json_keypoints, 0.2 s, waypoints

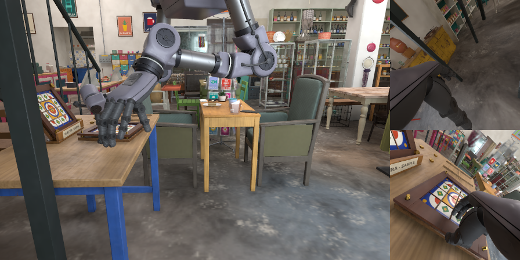R 325 -390 836, -2 -6 -100, -48 -88 6, 43, tips 15 18 124, 23 76 125, 5 76 126, -12 41 59, -27 39 53. L 280 320 1005, 0 0 -100, -86 -50 0, 96, tips 15 12 123, 26 -105 124, 5 -106 125, -16 -106 122, -40 -102 103. Base. Camera 330 879 1162, -34 -90 -27, -93 36 -1
{"right": {"points": [327.9, -383.1, 955.9, 340.2, -362.8, 834.2, 310.2, -417.6, 838.1], "thumb": [14.8, 18.3, 123.9], "index": [23.1, 75.8, 125.5], "middle": [5.0, 75.9, 125.7], "ring": [-11.6, 41.2, 58.6], "little": [-27.4, 38.9, 52.6]}, "left": {"points": [280.1, 320.4, 1125.1, 230.1, 290.9, 1005.1, 330.3, 349.3, 1005.1], "thumb": [15.0, 12.0, 123.1], "index": [25.9, -105.5, 124.4], "middle": [5.0, -106.2, 125.3], "ring": [-16.1, -106.3, 121.7], "little": [-39.7, -102.0, 103.2]}, "base": [0.0, 0.0, 0.000]}

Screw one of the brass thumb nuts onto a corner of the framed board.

{"right": {"points": [303.8, -397.7, 985.9, 318.7, -371.2, 864.8, 285.6, -431.8, 867.2], "thumb": [14.8, 14.2, 123.7], "index": [23.6, 78.4, 125.0], "middle": [5.0, 78.4, 125.2], "ring": [-11.6, 40.8, 64.0], "little": [-27.5, 37.9, 58.1]}, "left": {"points": [279.7, 320.2, 1125.0, 229.6, 290.8, 1005.1, 329.9, 349.1, 1005.0], "index": [25.9, -105.4, 124.4]}, "base": [0.0, -0.1, 0.000]}
